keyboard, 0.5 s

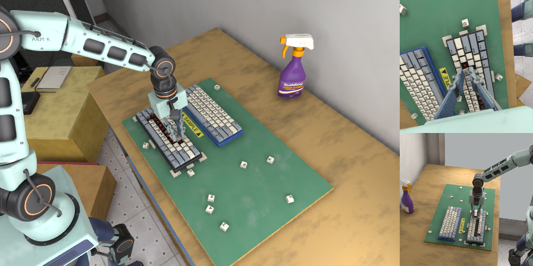R -135 717 592, 2 100 -2, -83 0 -55, 17. Base. Camera 1754, -6 77 63, 100 8 0

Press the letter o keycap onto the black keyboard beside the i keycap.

> d4 f3 s6 k4 e1 l3 x17
